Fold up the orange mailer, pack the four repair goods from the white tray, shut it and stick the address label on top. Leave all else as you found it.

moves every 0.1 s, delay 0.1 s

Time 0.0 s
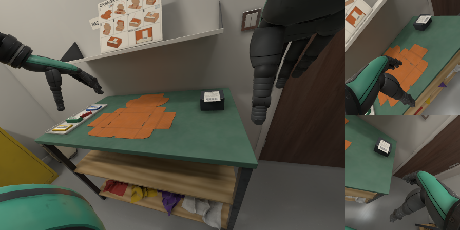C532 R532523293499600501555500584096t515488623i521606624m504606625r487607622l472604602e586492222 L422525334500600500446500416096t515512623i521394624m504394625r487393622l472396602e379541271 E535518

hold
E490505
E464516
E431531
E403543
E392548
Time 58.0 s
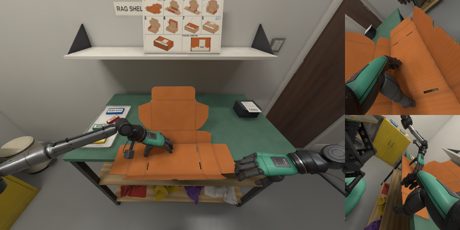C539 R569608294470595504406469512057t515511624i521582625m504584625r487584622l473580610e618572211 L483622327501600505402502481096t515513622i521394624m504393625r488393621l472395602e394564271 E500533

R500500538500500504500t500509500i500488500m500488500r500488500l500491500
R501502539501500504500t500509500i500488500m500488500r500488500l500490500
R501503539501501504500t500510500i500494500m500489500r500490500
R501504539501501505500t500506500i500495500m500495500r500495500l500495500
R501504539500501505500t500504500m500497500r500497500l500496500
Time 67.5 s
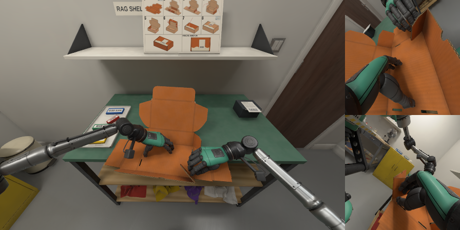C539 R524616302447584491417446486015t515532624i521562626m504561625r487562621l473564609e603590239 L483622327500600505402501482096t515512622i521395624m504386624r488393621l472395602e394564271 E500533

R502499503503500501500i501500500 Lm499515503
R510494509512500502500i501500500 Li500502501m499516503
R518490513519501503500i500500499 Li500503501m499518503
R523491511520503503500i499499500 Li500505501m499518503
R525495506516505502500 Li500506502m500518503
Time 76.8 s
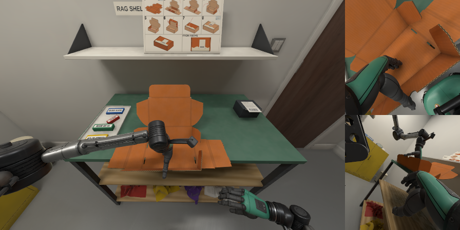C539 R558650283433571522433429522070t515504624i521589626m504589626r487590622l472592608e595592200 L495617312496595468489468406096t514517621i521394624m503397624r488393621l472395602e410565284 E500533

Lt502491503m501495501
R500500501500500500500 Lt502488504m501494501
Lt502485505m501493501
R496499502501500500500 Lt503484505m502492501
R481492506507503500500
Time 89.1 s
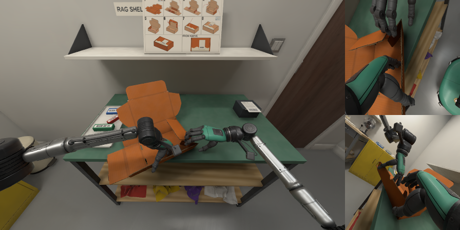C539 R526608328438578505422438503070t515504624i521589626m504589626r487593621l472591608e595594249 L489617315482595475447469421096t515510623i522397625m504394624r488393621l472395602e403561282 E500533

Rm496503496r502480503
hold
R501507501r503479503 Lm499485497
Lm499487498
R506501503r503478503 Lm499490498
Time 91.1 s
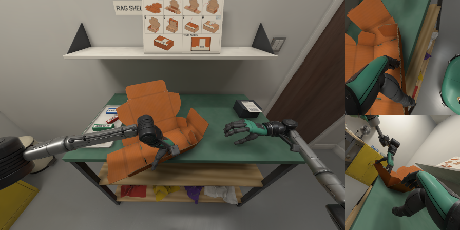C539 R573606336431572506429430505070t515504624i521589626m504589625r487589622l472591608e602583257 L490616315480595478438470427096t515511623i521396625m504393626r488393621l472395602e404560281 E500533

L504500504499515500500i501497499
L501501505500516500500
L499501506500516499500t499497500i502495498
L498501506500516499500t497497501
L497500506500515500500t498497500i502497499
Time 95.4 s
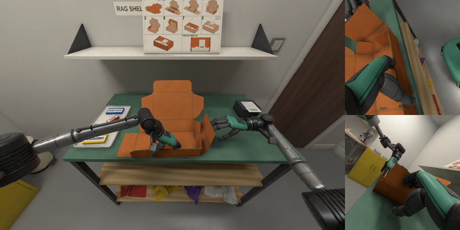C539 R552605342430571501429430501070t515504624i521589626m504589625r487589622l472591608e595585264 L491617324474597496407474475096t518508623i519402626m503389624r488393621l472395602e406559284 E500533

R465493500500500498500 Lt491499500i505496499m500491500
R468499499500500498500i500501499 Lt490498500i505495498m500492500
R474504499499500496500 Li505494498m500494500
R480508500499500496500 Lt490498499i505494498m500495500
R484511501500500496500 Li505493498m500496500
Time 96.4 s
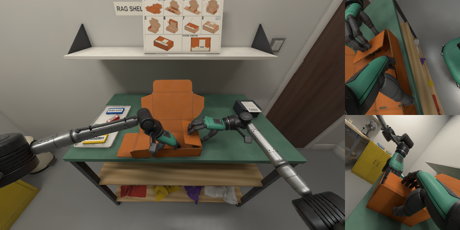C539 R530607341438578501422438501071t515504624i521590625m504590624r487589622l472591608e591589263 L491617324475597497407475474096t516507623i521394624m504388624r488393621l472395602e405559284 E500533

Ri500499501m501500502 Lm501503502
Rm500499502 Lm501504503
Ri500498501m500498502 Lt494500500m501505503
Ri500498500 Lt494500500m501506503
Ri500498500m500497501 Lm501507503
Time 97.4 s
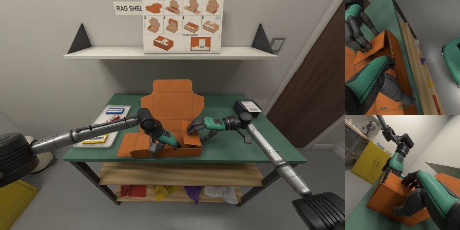C539 R530607341437578501422437501071t515504624i521589626m504591626r487589622l472591608e590589263 L491617324475597497406475475096t518508623i522394624m503389624r488393621l472395602e405559284 E500533

Rm500496500 L497511494497494504500t496487503i500510502m501513502r500508500l500505503
Rm500495500 L499510491499484501500t496482502i500515502m501516501r500513500l500508504
L500507491500480501500t498487500i500515501r500513500l500508504
L501503492499479503500t500493499i500513500m500514501r500513500l500508504
Rm500494500 L501497495498482503500t500500499i500512500m500513501r500511500l500508503
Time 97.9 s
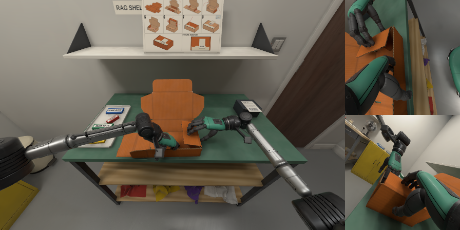C539 R530607340437578501422437500071t515504624i521589626m504591625r487589622l472591608e590589262 L492618321479598493414478453072t515492625i520406625m504403625r488408621l472404607e403561281 E500533

R501504501 L501491499498487502500t500499500i501506500m500513500r500505500l501510502
Rm499493500 L501478504499493501500t500498500i501501500m500505500r500503500l500505500
L499466508500497500500t500497500m500505500l499500499e500484506
L489462516501499495500t501487499i500508500l499499498
Rm499492500 L478464525502500489500t502472495i499518499m500507499l499498498
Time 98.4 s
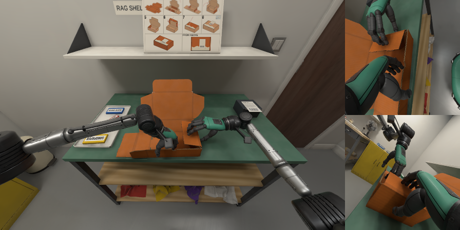C539 R530608340438578501422438500071t515504624i521589626m504591625r487589622l472591608e590589262 L492607323480597488424477439059t515488624i521412625m504417625r488417621l473417611e404558283 E500533

L468470529504500484500t500502500i500503500m500501500l499496498
Ri500499500 L461475531505500482500t499510501i500499500m500501500r499503500l500501499
L454483528503498481500t499516502i500494500m500498500r499501500l500501500
Rm499492500 L450490523501496481500i500498500m500498500l500501500
Ri500500499 L447495520501494481500r500499500
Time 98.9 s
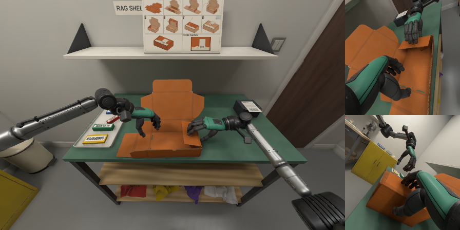C539 R530608340437578501422437500071t515504624i521589625m504591625r487589622l472591608e590589262 L473593338512599494422506438053t515487624i521419625m504419625r487418621l473416609e389554270 E500533

Rm499491499 L445497518501493481500
L446499520500493481500e487499476
L450501525499494481500
Ri500500501m499491500 L465507535498494482500
L483515545498494485500
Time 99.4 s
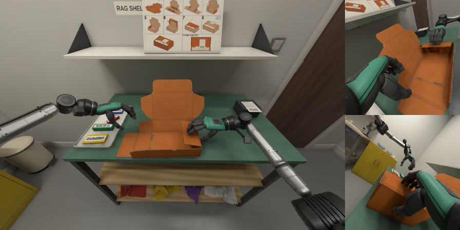C539 R530608341438578501422438500070t515504624i521589625m504590625r487589622l472591608e591589263 L446592350547588498437532429055t515488624i521418625m504418625r487418621l473416609e380554256 E500533

L495519552497495487500
L499519553497495488500
Rm500491500 L507518548498495490500
L516517540498496491500
L527512526499498495500e533502526
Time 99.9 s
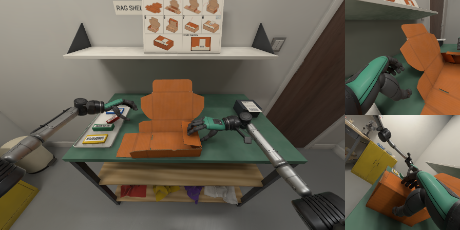C539 R530608340438578501422438500070t515504624i521589626m504589625r487589622l472591608e591589262 L445600376567575500453542422055t515488624i521418625m504418625r487418621l473416609e398566274 E500533

L535506511499499499500e515502510
L526499498e498503496
L512494489500500500500e486502488
Rm500493500 L502488483
Rm500494500 L500487479
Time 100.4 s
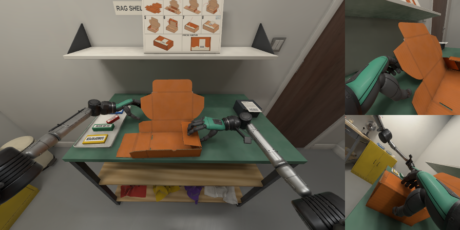C539 R530608341438578501422438500069t515504624i521589626m503588625r487589622l472591608e590589262 L456601377569572500456542421055t515488624i521418625m504418625r487418621l473416609e404567278 E500533

L501487476
Rm500496500 L501488475
Rm500498500 L501491476
L501494480
Rm501499500 L501497483
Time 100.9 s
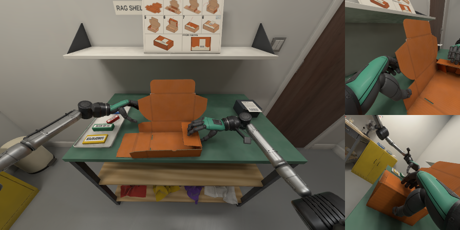C539 R530608340438578501422438501068t515504624i521589626m503586625r487589622l472591608e590589262 L456595365569573500456542421055t515488624i521418625m504418625r487418621l473416609e392566267 E500533

Rm501500500 L501498485i501501501
L501498491
Rm500501500
hold
L500500500
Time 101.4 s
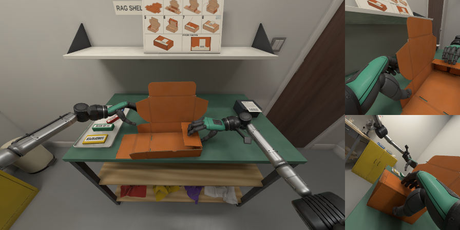C539 R530608340438579501421438501069t515504624i521589626m504587625r487589622l472591608e590589262 L456594360569572500456542421055t515488624i521419626m504418625r487418621l473416609e388565262 E500533

R500500500500500499500t500501500i500499500m500499500r500499500l500498501
R497500501500500495500t500505500i500496500m500499500r500496500l500495501 Li500500499
R494500502500499491500i500496500m500499500l500495501
R494502501500499489500t500504500i500496500r500496500l500496500
R496504500501499488500t500504500i500502500r500495500l500496500 L499500500
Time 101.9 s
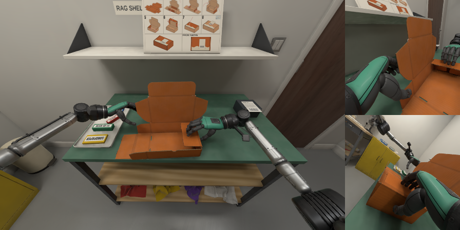C539 R529609341445584500416445500063t515508624i521586625m504588625r488586622l473586610e591588263 L456594359569572500456542421055t515488624i521419625m504418625r487418621l473416609e388565262 E500533

R498506500502500488500t500504500 L482499497
R499508500503500488500t500504500r500495500l500496500 L460497492501501502500e489491488
R499508500503501488500t500504500r500500499 L462496480505508508500i499500500e485485484
R499509500502501488500t500504500l500497500 L479496467510515514500e484483483
R500510500502501488500t500504500l500497500 L499499462511520519500
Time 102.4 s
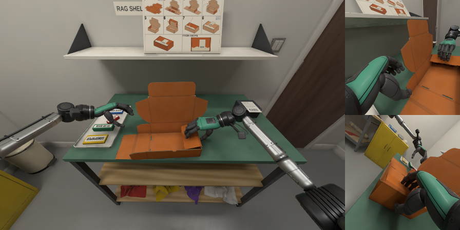C539 R529612342464593505407464498059t515514625i521588625m504588625r488582621l473580610e593585265 L443593353563578499447542427055t515488624i521418625m504418625r487418621l473416609e384562257 E500533

R500508500502500488500t500504500l500497500 L512500464511521521500
R500506500501500488500t500503500l500497500 L529501476509520521500
R501506500500501488500t500503500l500497500 L546503489507519520500
R501507500500501489500t500503500l500496500 L556504499506517520500
R502507501500501490500t500503500 L558505503506516520500
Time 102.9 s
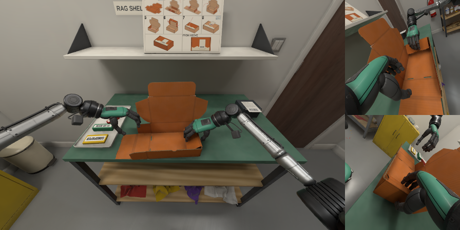C539 R530615342486599507401486499054t515519625i521588625m504587625r488583621l473575609e594583267 L456595340528596497412525460055t515488624i520418625m504418625r487418621l473416609e382557258 E500533

R502506501500501491500t500503500l500496500 L557508503505515519500e533501543
R502505500500500492500t500503500l499501500 L554514502504513516500e535500540
R502504500500500495500t500503500m500501500 L544524502503508510500i501500500
R503505500500500497500t500503500 L534535501502503504500
R503505501500500498500t500503500 L527540501501501501500
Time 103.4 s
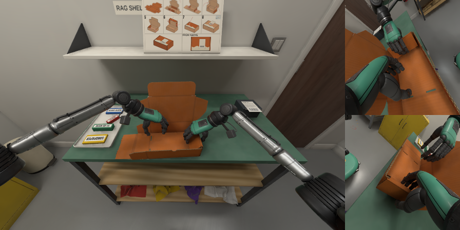C539 R531618342499600507400499500049t515523625i521588625m504588625r488583621l472575609e593581269 L482604342500600501402500482055t515488624i521418625m504418625r487418621l473416609e399559278 E500533

R504505500t500503500 L524541501
R504505500t500503500 L516533500
R504504500t500503500 L506521500
R504502500t500503500 L501515500
R504501500t499503500 L500514499
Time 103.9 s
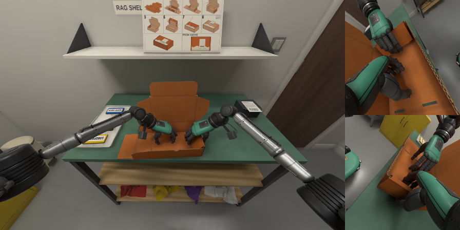C539 R533620342500600507400500499045t516528625i521588625m504588625r488583621l472576609e594581268 L491621342500600502402500482056t515488624i521418625m504418625r487418621l473416609e407567281 E500533

R504501500t499503500 L499512499
R504501501t500503500l501500500
R504501502 Lt500497500
R504501502t500502500l501500500 Lt500497501
Rt500503500r500500501l501500500 L497512499t500496501i499500501
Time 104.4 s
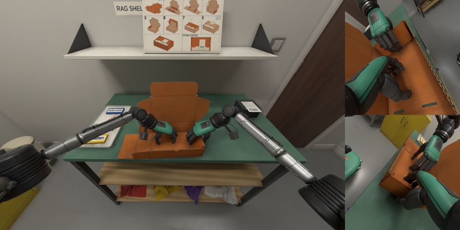C539 R535620342500600507400500499041t515532625i521588625m504588625r487584621l472578609e595581269 L492621343499600502402500482057t515490624i521418625m504418625r487418621l473416609e408568281 E500533

Lm500500501
Rt500503500l501500500
Rt500503500r500500499 Lt501496500
Rt500503500 Lt501495500
Rt500503500l500501500
Rt500503500 L498513500
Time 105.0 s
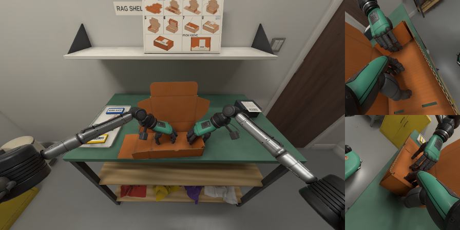C539 R536620342500600507400500499036t515537625i521588625m504588625r487586621l473580609e595581269 L492621343500600503402500482057t514490624i521418626m504418626r487418621l473416609e408568281 E500533

R502500502t500502499i500498500m500499500r500499501l500505500 Lt501494500m500500499
R503501502t502517493i500489500m500494500r500497500
R504501502t504530484i499481499m500489499r500495500
R504500502t505534479i499478497m500488498r500494500l500498500 Lt502493500
Rt504529483m500493499r500494500 Lm500500501
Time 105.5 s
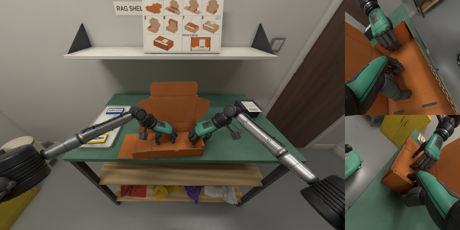C539 R537621342501600507400501500017t516548621i521578625m504580625r487583621l472585609e595581268 L491621343500600502402500482057t515490624i521419626m504418625r487418621l473416609e408568281 E500533

R498498501t504528484i500483497m500493499r500494500 Li500499500
Rt504527485i500483497r500494499l500498500 Lt502491500
Rt504527484i500482496m500492498
Rt504528484i500484496m500493499r500495499l500498500 Lt501491500
Rt503529484i500484496m500493499l500498500 Lt501490500i499498500
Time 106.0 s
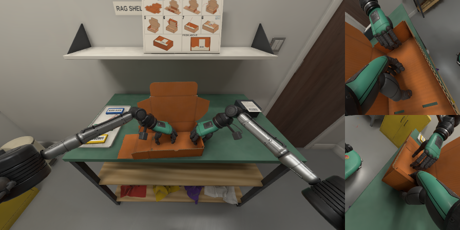C539 R538621342501600507400501500006t516553620i521573625m504574624r487575621l472581609e595581268 L491621343500600502402500482057t515491624i521419625m504418625r487418621l473416609e408568281 E500533

Rr500496500
Rt504529483i499485496l500498500 Lt501489500
Rm500494498r501496500l500498500
R494498501502500502500t503526485i499486497m500495498 Lt502489500
R492497502511499507500t502519490i500491498m500497499l500498500 Lt502488500m500501500
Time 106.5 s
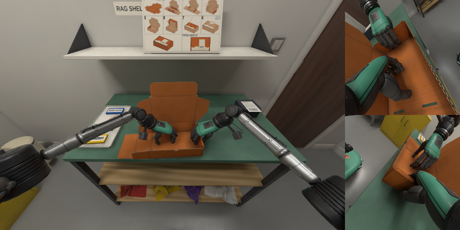C539 R538621342501600507400501500004t516553622i521572625m504573624r488574621l472578609e596581268 L491621343499600503402500482057t515490624i521418625m504417625r487418621l473416609e408568281 E500533

R490495502521497512500t501515493i500494499m500499500r500497500
R491495502527496514500t501513494i500497499m500501500r500499500
R493496502528495515500t500513494i500501500r499502500l500499500 Lt501487499m500501500
R494498502526495512500t499513494i500503500r500501500 Lt501486499i501498500
R496501503523496508500t498514494m500501500
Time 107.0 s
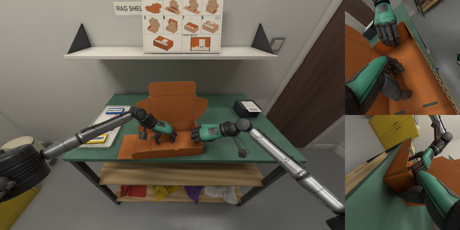C539 R536619344480587545402483490011t517546625i521571625m504573624r487573621l472576609e602586254 L491621343499600503402500482057t515491625i520419625m504418625r487418621l473416609e408568281 E500533

R496505503515498505500t497514494i500501500r500498500 Lt501486499
R496510502t496514494l501499500 Lt501486499
R496515502t494515494i501500500m500501500r500499500 Lt502486499i501499501
R497519502t498516494i500497500m500501501 Lt502486499i502500501
R497521502 Lt502487499
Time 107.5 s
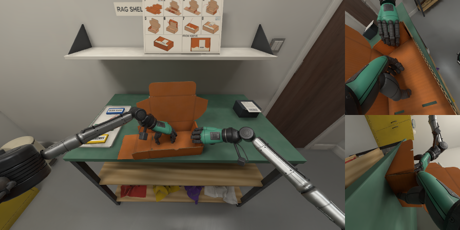C539 R536620345475577558403480486016t518544625i521574625m504574624r488573622l473575609e602589248 L491621344499600503402500482054t514487624i520418625m504419625r487418621l473416609e408568282 E500533

R497523502 Lm500499500
R497523502503497500500i500498500 Lt503491499
R497521502 Lt503494500i501500500
R497511503503497500500 Lt503495500
R497502503503497500500 Lt503496500i500501500
